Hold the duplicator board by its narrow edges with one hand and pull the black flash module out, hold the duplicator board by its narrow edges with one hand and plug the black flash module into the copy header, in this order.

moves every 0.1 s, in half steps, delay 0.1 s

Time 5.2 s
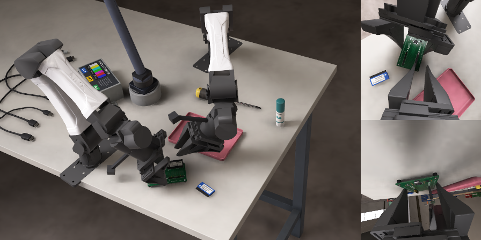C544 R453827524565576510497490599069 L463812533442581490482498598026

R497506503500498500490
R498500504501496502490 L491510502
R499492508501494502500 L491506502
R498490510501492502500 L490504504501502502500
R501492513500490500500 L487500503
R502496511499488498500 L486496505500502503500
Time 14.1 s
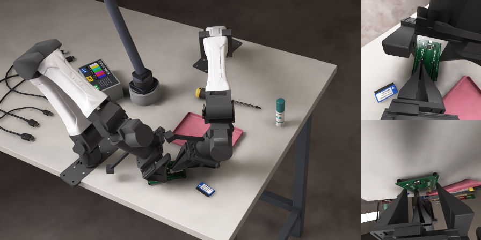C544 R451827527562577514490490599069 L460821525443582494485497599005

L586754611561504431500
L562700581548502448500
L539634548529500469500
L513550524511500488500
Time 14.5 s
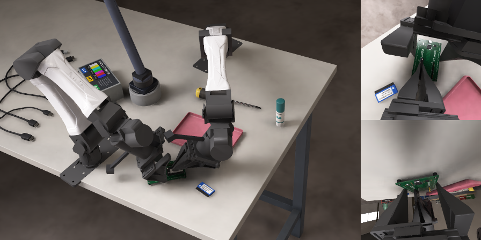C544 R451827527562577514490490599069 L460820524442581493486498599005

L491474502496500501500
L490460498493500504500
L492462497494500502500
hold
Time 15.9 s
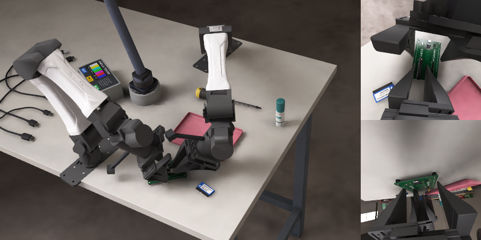C544 R452827528563576516489489599075 L459819525441580491486500599026

R504456499 L508446503
R505440496 L516428510497500500504
R495430491497500500500 L530416516
R485426489498502501500 L540414518494500500512
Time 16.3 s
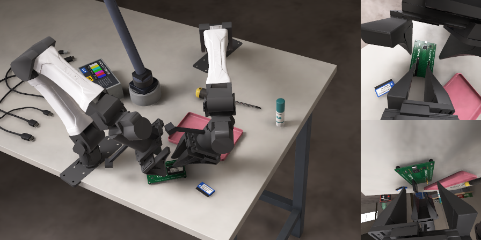C544 R452819528563576516489489599075 L461813527441580493486498599030

R478426490498502501500 L542418524
R478432493498502501500 L537426524493500501510
R485452498 L527440519
L516458510
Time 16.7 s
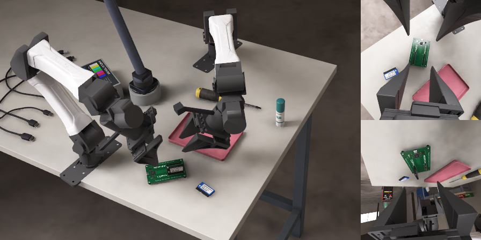C544 R448806526562578514491490599075 L469800531441580491485500599050

L508474503
hold
L503488500
hold
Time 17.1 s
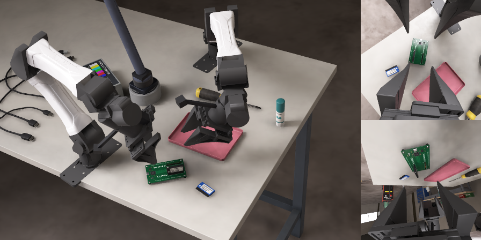C544 R447805526561578514491490599075 L470797532441580491486500599050

hold
hold
hold
hold
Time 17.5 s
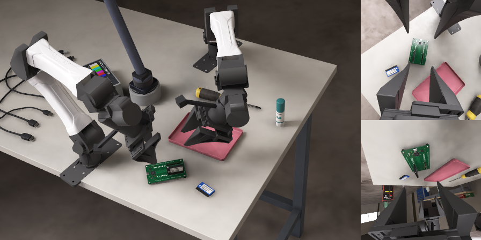C544 R447805526561578514491490599075 L470797532441580491486500599050

hold
hold
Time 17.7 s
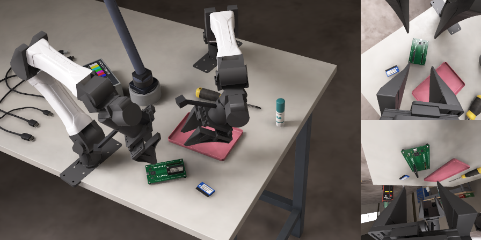C544 R447805526561578514491490599075 L470797532441580491486500599050

hold
hold
hold
hold
hold
hold
hold
hold
hold
hold
hold
hold
hold
hold
hold
hold
hold
hold
hold
hold
hold
hold
hold
hold
hold
hold
hold
hold
hold
hold
hold
hold
hold
hold
hold
R500494500
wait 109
done
